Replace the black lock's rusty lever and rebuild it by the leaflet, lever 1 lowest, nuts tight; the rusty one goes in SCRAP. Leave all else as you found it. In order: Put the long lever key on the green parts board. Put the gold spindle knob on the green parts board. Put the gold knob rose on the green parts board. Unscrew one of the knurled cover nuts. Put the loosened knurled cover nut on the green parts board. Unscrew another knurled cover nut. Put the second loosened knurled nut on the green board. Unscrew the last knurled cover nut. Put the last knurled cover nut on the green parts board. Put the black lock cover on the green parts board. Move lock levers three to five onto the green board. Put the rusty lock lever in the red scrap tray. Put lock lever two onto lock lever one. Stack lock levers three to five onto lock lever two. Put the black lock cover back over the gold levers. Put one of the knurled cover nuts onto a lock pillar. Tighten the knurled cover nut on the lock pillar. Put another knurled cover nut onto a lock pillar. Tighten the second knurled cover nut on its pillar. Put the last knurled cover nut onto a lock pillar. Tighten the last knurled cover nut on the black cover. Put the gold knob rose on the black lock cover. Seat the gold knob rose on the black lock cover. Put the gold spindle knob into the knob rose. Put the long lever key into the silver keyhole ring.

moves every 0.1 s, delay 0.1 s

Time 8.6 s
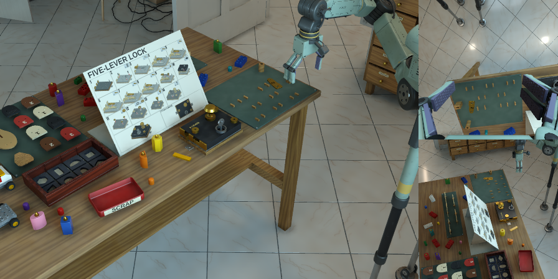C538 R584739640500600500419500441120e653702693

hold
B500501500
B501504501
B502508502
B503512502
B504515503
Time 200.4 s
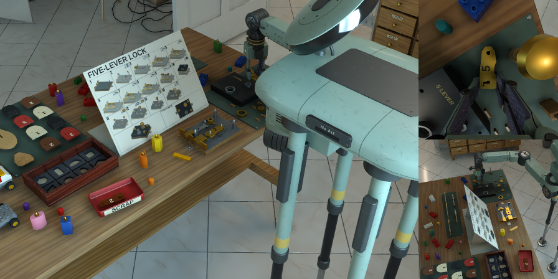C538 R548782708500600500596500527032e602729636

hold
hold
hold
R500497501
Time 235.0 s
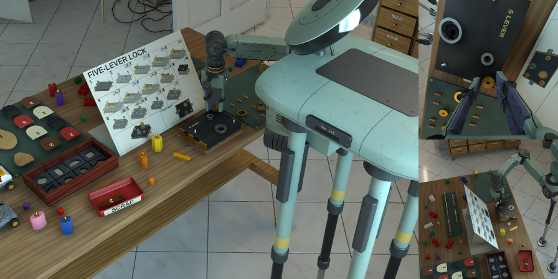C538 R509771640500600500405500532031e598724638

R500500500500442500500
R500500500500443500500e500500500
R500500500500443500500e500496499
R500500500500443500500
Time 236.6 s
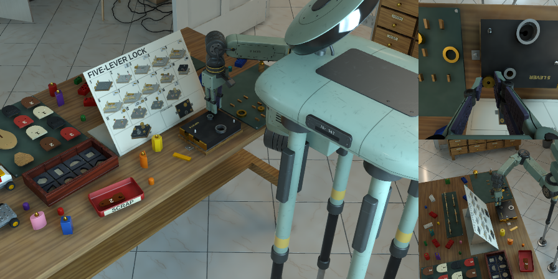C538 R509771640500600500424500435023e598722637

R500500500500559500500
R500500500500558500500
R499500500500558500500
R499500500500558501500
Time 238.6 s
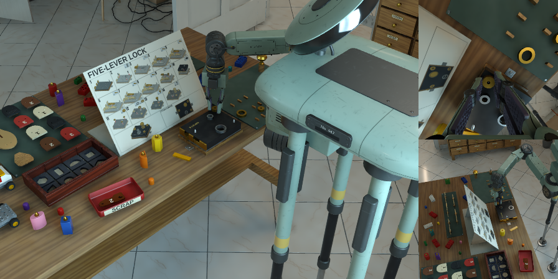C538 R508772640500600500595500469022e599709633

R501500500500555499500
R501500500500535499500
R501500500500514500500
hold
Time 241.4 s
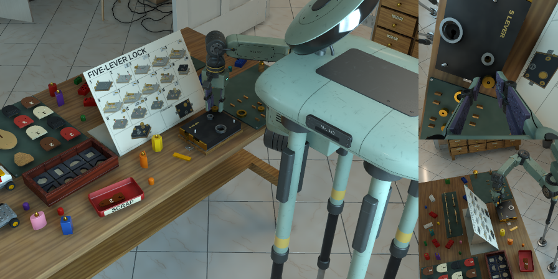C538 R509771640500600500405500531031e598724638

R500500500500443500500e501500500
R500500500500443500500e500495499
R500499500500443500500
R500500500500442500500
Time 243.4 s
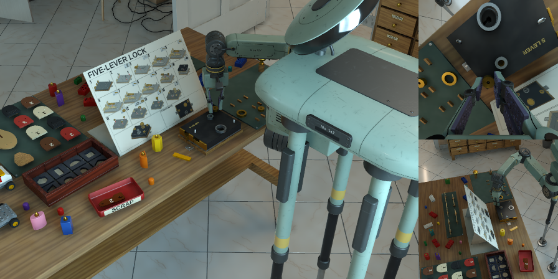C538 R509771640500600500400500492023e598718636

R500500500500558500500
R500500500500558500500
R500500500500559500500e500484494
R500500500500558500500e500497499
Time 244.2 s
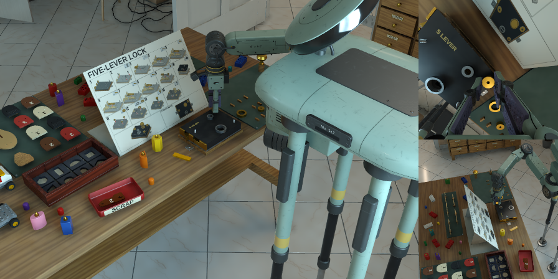C538 R509771640500600500502500600023e599709633

R500500500500559500500e500501500
R500500500500559500500e500503501
R500500500500559500500e500500500
R500500500500558500500e500498499
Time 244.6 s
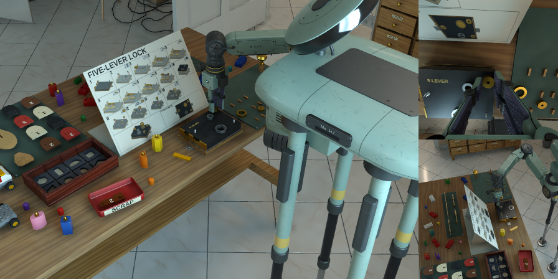C538 R509771640500600500575500566023e599709633

R500500500500558500500e500501500
R500500500500559500500
R500500500500559500500e500502501
R500500500500559500500e500500500
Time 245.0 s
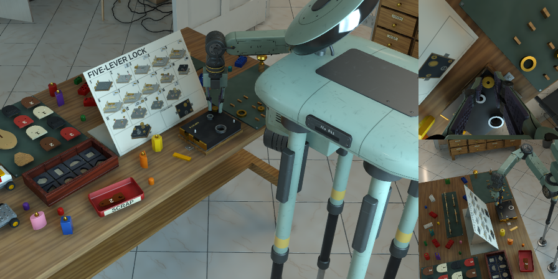C538 R509771640500600500599500490023e599709633

R500500500500558500500
R500500500500554500500e499489496
R500500500500535500500
R500500500500515500500e500502501
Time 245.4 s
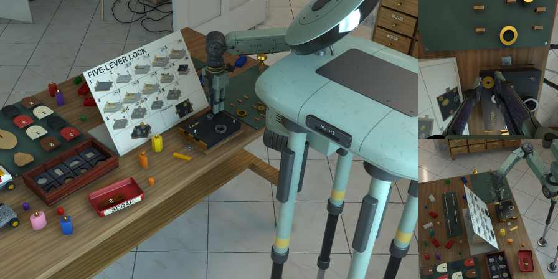C538 R509771640500600500561500420023e599706632

hold
hold
R500500500500498500510
R500500500500494500508
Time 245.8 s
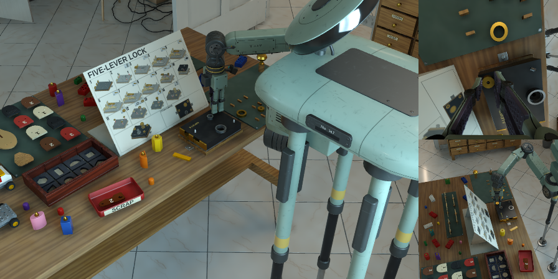C538 R509772640500600500549500413023e599707632

R500500500500475500500
R500500500500455500500
R500500500500444500500
R500500500500443500500
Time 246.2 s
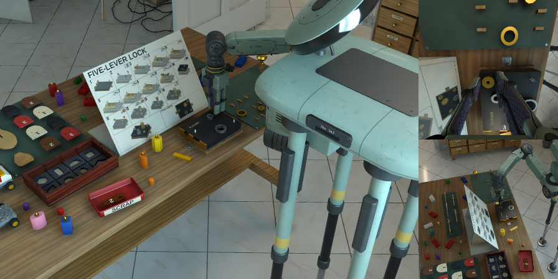C538 R509771640500600500576500435031e599710634

R500500500500442500500e499521507
R500500500500442500500
R500500500500443500500
R500500500500443500500
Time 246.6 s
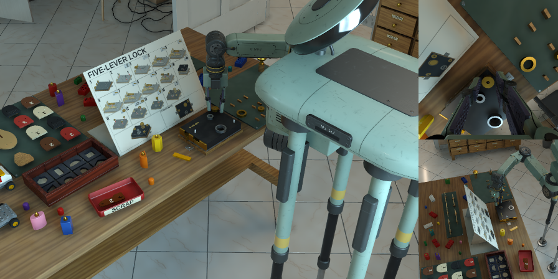C538 R509771640500600500599500512031e599718636

R500500500500442500500
R500500500500441500500e499507502
R500500500500441500500e500500500
R500500500500442500500
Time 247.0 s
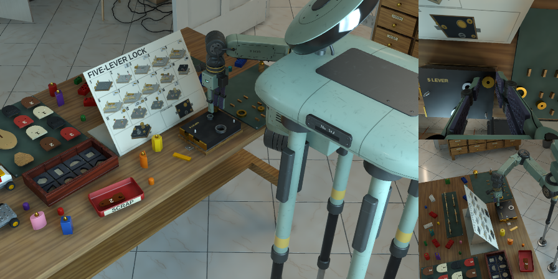C538 R509771640500600500550500587031e598723638

R500500500500442500500e500500500
R500500500500443500500e501496499
R500500500500443500500
R500500500500442500500e499507502
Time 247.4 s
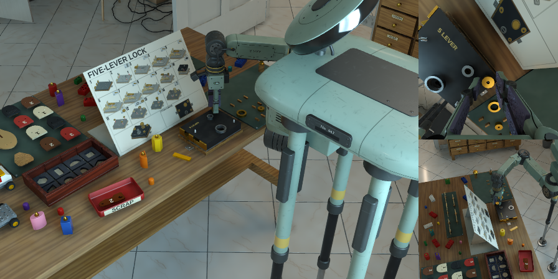C538 R509771640500600500479500598031e598723638

R500500500500441500500e501497499
R500500500500442500500
R500500500500442500500e500504501
R499500500500441500500e502496499
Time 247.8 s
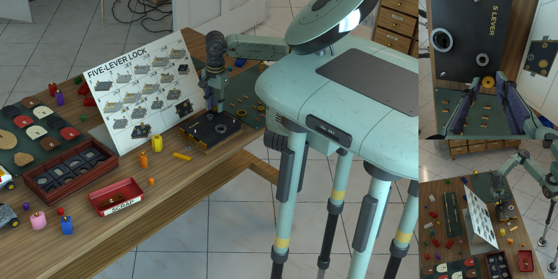C538 R509771640500600500414500551031e598724638

R500500500500442500500
R500500500500443500500e499504501
R500500500500442500500e501497499
R500500500500441500500
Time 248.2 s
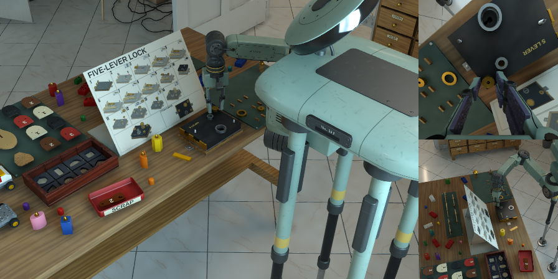C538 R509771640500600500404500471031e598725638

R500500500500441500500
R500500500500447500500
R500500500500466500500
R500500500500486500500
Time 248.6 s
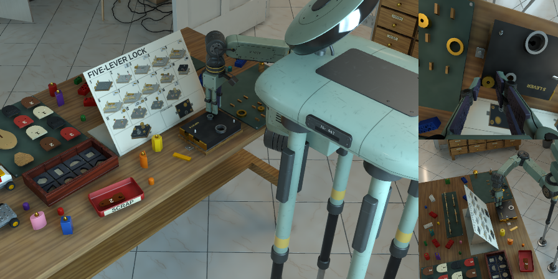C538 R509771640500600500462500407031e597728639

hold
R500500500
R500500500500500500483
R500500500500501500500
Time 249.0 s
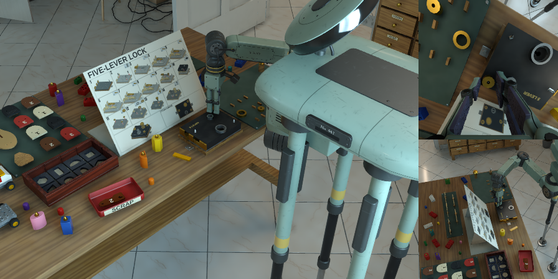C538 R509771640500600500467500406031e597728639

R500500500500506500500
R500500500500525500500
R500500500500545500500e503483496
R500500500500555500500
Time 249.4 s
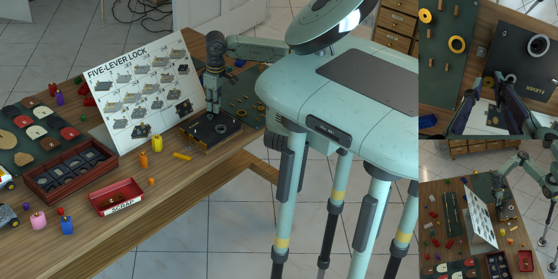C538 R509771640500600500446500416023e597727639

R500500500500558500500
R500500500500558500500
R500500500500557500500
R500500500500558500500
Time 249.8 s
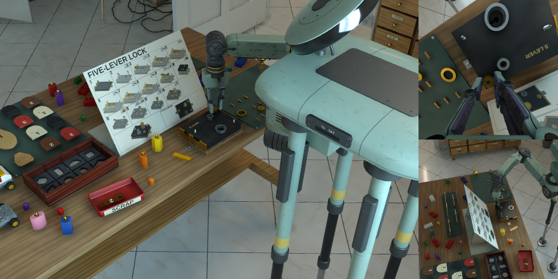C538 R509771640500600500402500482022e599720637

R500500500500558500500
R499500500500558500500
R499500500500559500500
R499500500500558500500e499489497
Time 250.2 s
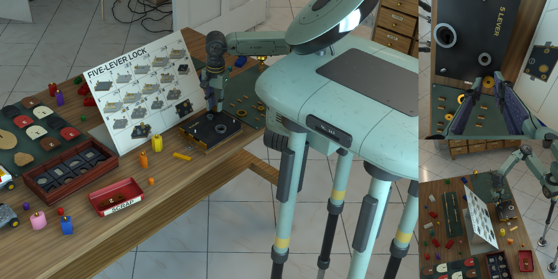C538 R509771640500600500421500561022e599712634

R499500500500557500500e500497499
R499500500500558500500e500497499
R499500500500558500500e500502501
R499500500500558500500
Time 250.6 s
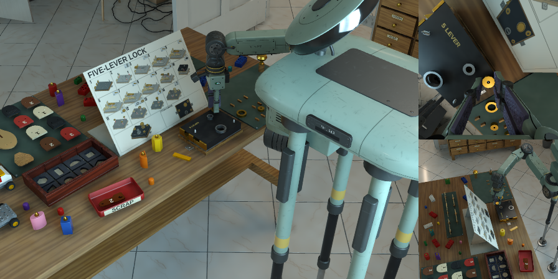C538 R509771640500600500491500600022e599709633

R499500501500559500500e500502501
R500500501500559500500e500500500
R500500501500558500500e501503501
R500500501500557500500e500500500
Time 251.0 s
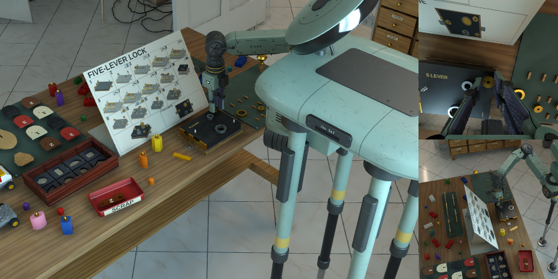C538 R509771640500600500568500573022e599709633

R500500501500558500500e500504501
R500500501500559500500e500503501
R500500501501559500500e500500500
R500500501501559500500e500500500
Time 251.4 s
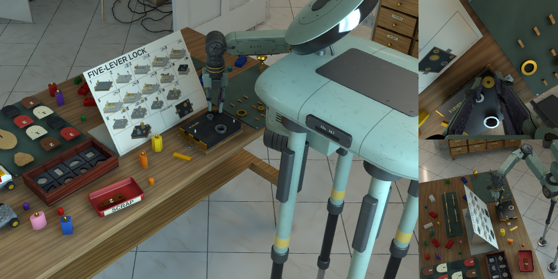C538 R508771640500600499600500500023e599710634

R501500500500559500500
R501500500499560500500e500497499
R500500499500555500500e499501501
R499499499500537500500
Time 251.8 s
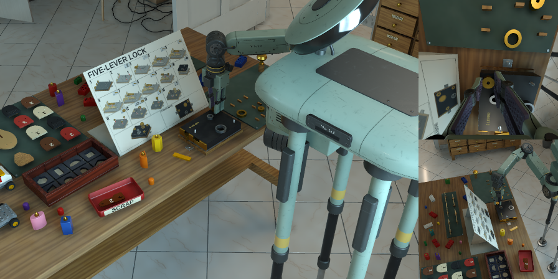C538 R509772640500600500568500427023e599708633

hold
hold
hold
R500500500500514500500
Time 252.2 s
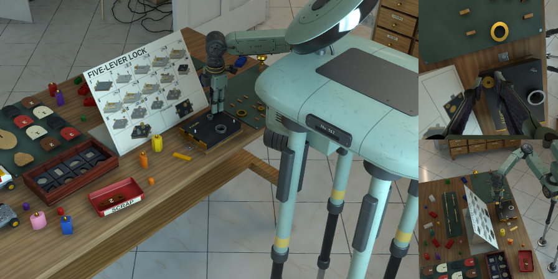C538 R509771640500600500550500413023e599708633

R500500500500525500500
R501500500500520500500
R501499500499509500500
hold
